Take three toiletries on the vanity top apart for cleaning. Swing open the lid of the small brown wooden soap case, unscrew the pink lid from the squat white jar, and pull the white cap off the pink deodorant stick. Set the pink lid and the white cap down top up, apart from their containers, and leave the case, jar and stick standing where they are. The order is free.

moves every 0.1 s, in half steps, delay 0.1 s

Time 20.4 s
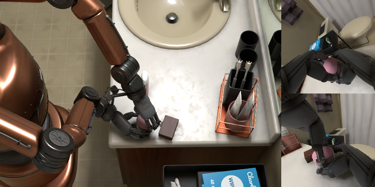C563 R498822386585548521525498403052t513508604i520572605m505573605r492536547e436760342 L497814387500600500437500578054t512491606i517425607m503424605r490424602e443716445

hold
hold
L499500498500488500500t503461488i499523498m500515498
L499500498500464500500t502469493i499518499m500510499
L499502498500438500500t502477497i499512500m500508500
L502502499500416500500t502485499i500508500
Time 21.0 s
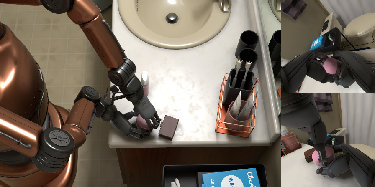C563 R498822386585548522525498403052t513508604i520572605m505573605r492536547e436760342 L497815386500600500425500566054t512491605i517425606m503424605r490426602e441713439

L503502500502402499500t502487499m500507500
L504500502503400497500t502485499i500509500m500508500
L506498501502400496500t503471494i500517499m500511499
L506496498500400497500t503457487i499525497m500515498e397628395
L503496495499402496500t502455486
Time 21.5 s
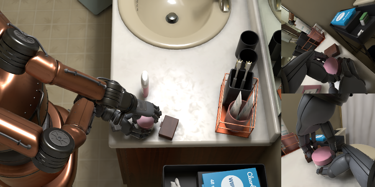C563 R498822386585547522525498403052t513508604i520572605m505573605r492536547e436760342 L497815386499600500401499483054t514493605i517426606m503426605r490426602e414720396

L503498495502404496500t503454483i500528495m501518497r500504500
L502500496500412497500t503454483e540572532
L499500498500430497500t504455484r500504500
L500498500502454499500t504461488i499523497m500517497
L500494500502478499500t504468492i499519498m500513498
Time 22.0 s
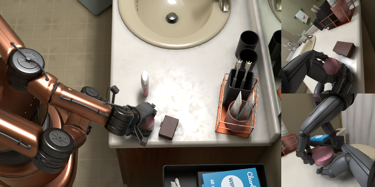C563 R498822386585548521525498403052t513508604i520572605m505573605r492536547e436760342 L498815386500600500440500420053t510491605i518426606m504425605r490429602e414744396

L500490500t505476496i499513499m499511499r500504499
L499484498t505485499i499508500m500508500r500502500
L499484498t506490500i499505500m500506500
Lt504493500i500504500r500501500
Lt503486499i500509500m500510499r500502500
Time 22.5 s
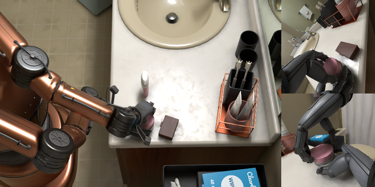C563 R498822386585548522525498403052t513508604i520572605m505573605r492536547e436760342 L498813386500600500445500417056t513493605i517425606m504425605r489431602e417744398

Lt502471495i500518499m500514498r500503499
Lt504456486i499528496m500519497r500506499
L500496500t504453483i499529495m500519496r500504499
L500490500t504452482i500530494m500520495r501506499
Rt502530494i498485499m500486498 L500484500
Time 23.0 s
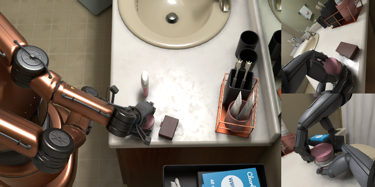C563 R498822386585547522525498403052t513508604i520572605m505573605r492536547e436760342 L498813386500600500445500417053t514492605i516426606m503426605r489432602e417744398

R499500498t500503500i500499500m500498500 L500480500t503455484i500528495m501519496r501505500
R499502498t500498500i500502500m500502500 L506480508500502500500t501461489i500522497m501514498r500502500
Rt500496499i500504500m500504500 L523488525500506500500t500468493i500517499m501512499r500501500
R500500500t500490499i500509500m500509500r500499502 L541496544500516500500t499477496i500512499m500509499r501500500
Rt500483498i500516498m500517499r500499504 L557504559500536500500t498486499i500507500m500507500
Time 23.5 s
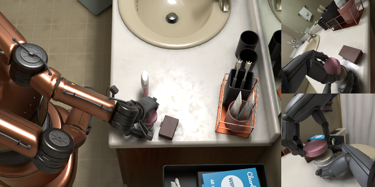C563 R498822386585547521525498403062t513503604i520577606m505577606r492536548e436760342 L503809390500600500440500420054t514493605i518426606m504426605r489432602e418740398

Rt499488499i500511499m500511499r500499504 L563512567501550502500t497490499i500505500m500506499
Rt499496500i500502500m500502500r500499505 L565516568501556502500t498490499i500506500m500507499r499500500
Rt499502501i500496501m500496500r500499504 L558528561500550500500t499482498i500509500m500509499r500501500
Rt500503501m500496500r500499504 L545544548500540500500t501467494i500518499m500513498r500503500
R500498500t500503501m500498500 L530552530500530500500t504452484i499527495m500518496r501505499
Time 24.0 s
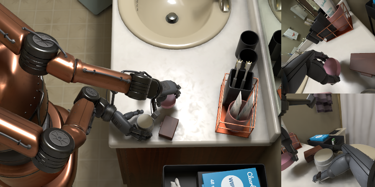C563 R498822386585547521525498403079t512493604i520585605m505585605r492534554e436760342 L518814406500600500413500451055t512494604i518427606m503426605r489432602e425737404

L514552514500518500500t505451483i499528495m500519496r501506499
L505542506500508500500t502471495i500516499m500511499r500503500
R498498501 L501526502t500498500i501501500m500501500r500499500
L500512500t499503500i501498500m500498500r500497500
Lt499504500i500496500m500496500r500495500
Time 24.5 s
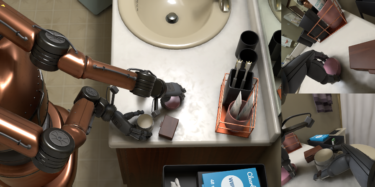C563 R498822386585548521525498403076t513495605i520584605m505584605r492534555e436760342 L521825409500600500407500462056t512495605i518427606m503426605r489432602e430744412

R496494498 Lt500510500i500490500m500491500r500486500
R490484498 L500496500t500510500i500490500m500491500
R483470496 Lt501506500i500495500m500495500r500490500
R476456494
R478450495500498500500 L499494498
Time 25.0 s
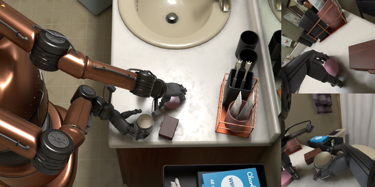C563 R495818385585548522525498403076t513495605i520584605m505584605r492534555e436758340 L521825409500600500408500462076t512505605i518416606m503417605r489418602e430744412

R485450497500494500500 L500484500t500499500
R494458505500480500500t500510500i500489500m500489500 L500470500
R501468517500458500500t500512500i500488500m500488500 L498456501
R507478528500438503500t500511500i500489500m500488500e486436455 L497440500t500491500i500509500m500511500r500510500
R511482535500424503500t500504500i500496500m500495500 L496426501499502498500t500489500i500510500m500512500r500512500
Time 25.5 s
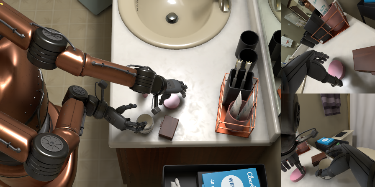C563 R493806389575548546553498415054t513506605i520573605m505573605r492534555e434742330 L521815409500600500408500462071t512503605i518419606m503419605r489419602e429735409

R512486539500416503500t500504500i500497500m500496500 L489420506497504497500t500490500i500509499m500512500r500511500
R513490541500412503500t500510499i499495499m500495499r500500499 L476418515495508494500t500493499i500506499m500505500r500504500
R513496541500416503500t500502500i500498500m500498500r500501500 L457424523491514489500t500498500i500503500m500503500r500503500
R510504541498428501500t501513499i499492500m500493499r500500499 L437438531487522485500t500501500i499500500m500501500
R509510539498438501500t500497500i500501500m500501500r500500501 L424452537485526482500t500492500i500506500m500504500
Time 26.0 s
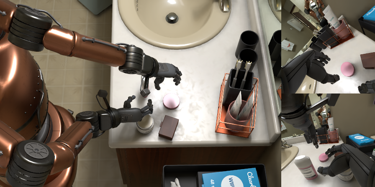C563 R496804401528549583595499469043t513512605i520568605m505568605r492534555e430732323 L515796412507600494405505470050t513492605i518430605m503430605r489429602e424713408

R508520535497454503500m500502500 L415468542482530481500t500498500i500501500m500501500
R508526525497470503500 L414478540479532481500t501487498i500507499m500504499
R506516513500486500500 L439500527482526484500t500502500i500498500m500498500
L469522513487516490500m500498500
L488524505493508495500
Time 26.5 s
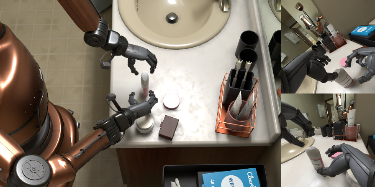C563 R496808408501550587600500499046t513510604i520569605m505569605r492534556e425749320 L496791420520595475402519493040t513486604i518433605m503433605r489430602e428685441

R500500500500500500500 Li500499500
hold
L498500501
hold
hold
R504506517 L504516499
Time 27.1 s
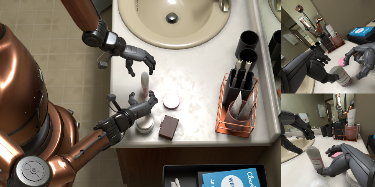C563 R496808407501550587600500499047t513510604i520569605m505569605r492534556e425750320 L495793421521594473402520495047t513490605i518431605m503431605r489430602e431687445

R509514536 L509530498500502500500
R510520544 L507536499
R505518540t500506500i500495500m500495500 L504532502t500495500i500505500m500505500r500505500
R500518534 L500528500
R500514528i500495500 L500526500i500505500m500505500r500505500
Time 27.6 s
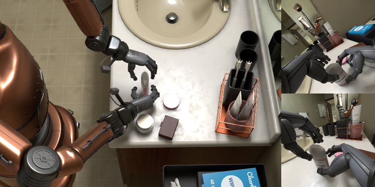C563 R498812416501550587600500499045t513510604i520568605m505569605r492534556e430750327 L497800420520594473402520495046t513490605i518432605m503431605r489431602e434693444

R501510517t500504500i500495500m500495500 L500516500t500496500i500505500m500505500r500505500
Rt500504500i500496500m500496500 Lt500495500i500505500m500505500r500505500
Ri500496500m500496500 Li500505500m500505500r500506500
Rt500504500i500496500m500496500 Lt500495500i500505500m500505500r500506500
Rt500504500i500496500m500496500 Lt500495500i500505500m500505500r500506500
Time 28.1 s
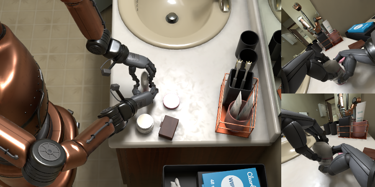C563 R498814420501550587600500499030t513518604i520561605m505561605r492534556e433751331 L497804420521594473402520495030t513482605i518440605m503440605r489440602e436696444

Rt500504500i500496500m500496500 Lt500495500i500505500m500505500r500506500
Rt500504500i500496500m500496500 Lt500499500i500506500m500501500r500506500
Rt500501500i501500500m500499500 Lt500489498i500505499m500503499
Rt501518495i499492498m500492497r500500498 Lt503471489i499514495m501507497r500504498
Rt504535485i498484495m499485493 Lt505457477i499522490m501512495r501507497
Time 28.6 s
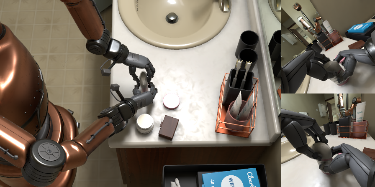C563 R498814420501550587600500499024t513520605i520557605m505557605r492534556e433751331 L497804420521594473402520495024t513481605i518445606m503444605r489447603e436696444

R498502501t506544475i497478491m499479489r500500497 L500496500t506455473i499525488m501513494r501508497
R498504501t506542475m499479489 L500492500i499527487m500516494r501507498
R500506500t507542475i497476490m499477489r500500498 L500488500i499528487
R499508498r500500498 L500484500
R499512498r500500498 L500480500r501508497
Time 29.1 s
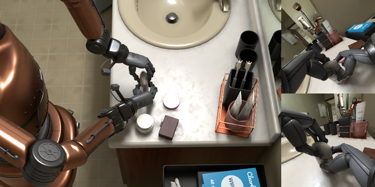C563 R499814420501550587600500499020t513524604i519556605m508557605r492534553e433751331 L497803421520594473402520495019t514477605i518445606m502444605r489447602e436696444

R497516500 L497484500
Rt507543474r500500498 L500484500
L500480500
L500480500
R496514498t505542475i503478491m504481491r500501498 L500480500t500466484i499522491m502511495r501504499
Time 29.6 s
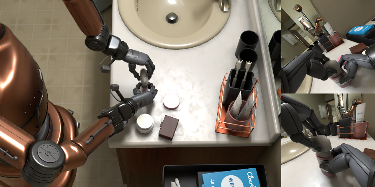C563 R499814420502549587600498499019t514523604i514555605m500554604r492534550e432753331 L497798420521594473402520496019t516476604i517445606m502445605r489449602e434692445

R496510498t502539479i503479492m504484493 L501480502t498487497i500508498m501504499r500501500
R494504499498500504500t500537481i503480493m504486494 L501484502t499500500i501500500m500499500r500498500
Rt499535483i501481493m504486494r500501499 L500490500t499500500i501500500
Rt498532485i501482494m502487494 L500496500i501500500r500499500
Rt497529488i500485495m501488495r500501499
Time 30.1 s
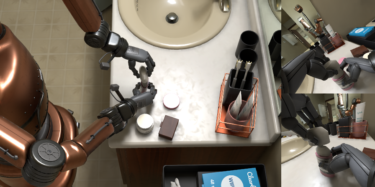C563 R498814420501550587600499499019t517523604i518556605m504554604r492535548e433751331 L497794420521594473402520495023t517479605i517443606m502444606r490448602e431688445

Rt497526490i499486496m500489496 Lt497488497i501507498m502503499r500503500
Rt498523491i498488496m499490496 L504500505t498476493i500513496m502507498
Rt499523492 L523500518t501465485i499520493m502510496r500504499
R497502500t500517495i499491498m499492497 L542506532t503461480i499522491m501512495r501506498
R497502500t500506499i500497499m500497499 L557524544t503463482i499521492r501507497
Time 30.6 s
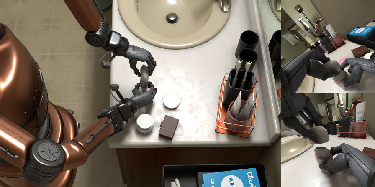C563 R498814420501550587600500499021t514522604i519556605m505556605r492536547e433751331 L499794422521594473402520495020t515477605i518445605m503444605r489448603e432689447

R497500500t501499500i501501500m501501500 L562544547t502466484i499520493r501506498
Rt501497500i500503500m501503500 L548560536t500469486i497519493m500510496
R497500503t500496500i500505500m501505500 L529568523500498500500t499473489i498516495m500508497r500504499
R496498501t499485499i500516500m500516500r500499504 L513572510t498477492i499513496m500506498r500503499e524566498
R497496500t499487500i500513500m500514500 L504570505t498481494i500511497m500505499r500502499e519562495
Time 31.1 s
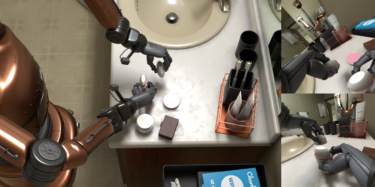C563 R498815420501550587600500499027t514519605i520559605m506559605r492536547e433750331 L512807432520594473402520495020t518477605i517444606m503445605r490450602e441704455

Rt499491500i500508500m499508500r500500505 L503564503t497484495i500510497m500504499e516558497
R499496498t499498500r500499505 L501554502t498488497i499507498m500503499r500502500e513552497
R499492490 L500534500t499496499i500502499m500501499r500501500e506530498
R499486480m500499500r500499503 L498516501t501500500i500499500m500499500r500499500e503516500
R498482470t500501500 L498506501t501502500i500497500m500497500r500497500e502508499
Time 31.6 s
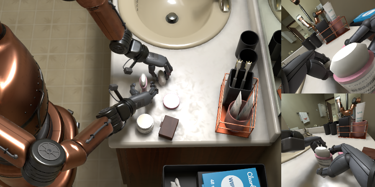C563 R497814419501550587600500499050t513508605i520570605m505571605r492534554e432750330 L513822433521594473402520494021t517478605i517444606m503444605r489449602e444718454

R499478464 Lt500504500i500495500m500495500r500495500e500502500
R501476463 L500498500t497516499i500484499m501484500r500486500
R501474463t500494500i500506500m500506500 Lt496515499i500487500m501487500
R502474459500502500500 Lt496510500i500492500m501492500r500488500
R507480450497508500500 L499496498t497502500i500499500r500492500
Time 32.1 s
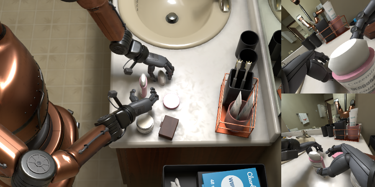C563 R497808410501550586600500499051t513508605i520571605m505571605r492534555e427748322 L514823433521594473402520494046t516490605i518431605m503431606r489438602e444718454

R518490428494516499500 L500488500
R530498408492522499500m500501500 L500478500
R535502392492526499500 L498468501
R537504391490526498500 L500462500t499506500i500494500m500494500r500493500
R536512402490526498500 L503454497t499511500i500489500m500488500r500488500
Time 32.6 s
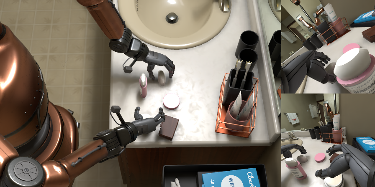C563 R504806385517555582598499481061t513502605i520576605m505576605r492534555e421738314 L513817433521594473402520494050t513492605i518430605m504430605r489430602e443712455

R536520421492526499500 L508448491498502501500
R526530460493518501500 L516444463497510503500
R516536494494510499500 L523442434497516503500
R506524508 L522446411497520503500
R501508502500502500500 L518456399497522505500
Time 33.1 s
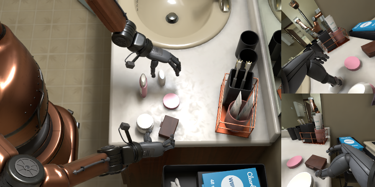C563 R512812372530560574594497465061t513502605i520576605m505576605r492534555e424738316 L517804425518594471402519500072t512503605i518419605m504418605r489418602e441705454

L507474393497524505500
L497496390497526505500
L492518400497524505500
L492532415495522504500
L491538445497516503500
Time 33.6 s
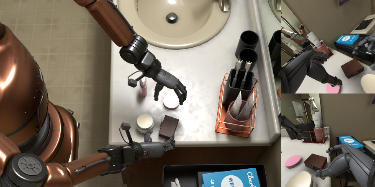C563 R512813372530560574593497465061t513502605i520576605m505576605r492534555e425738317 L517801394505594465404514524072t512503605i518419605m504418605r489418602e443714449

L494536474498510501500
L497522490498506501500
hold
hold
hold
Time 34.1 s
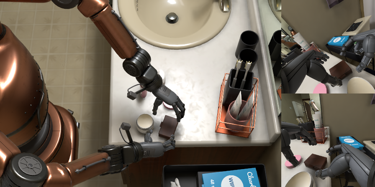C563 R512813372530560574593497465061t513502605i520576605m505576605r492534555e425738317 L516807388501593464406513531072t512503605i518419605m504418605r489418602e444721449

hold
R509510508 L503502497
R520522515 L506506492
R522528521 L508516488
R515528524t500505500i500496500m500495500 L507524486
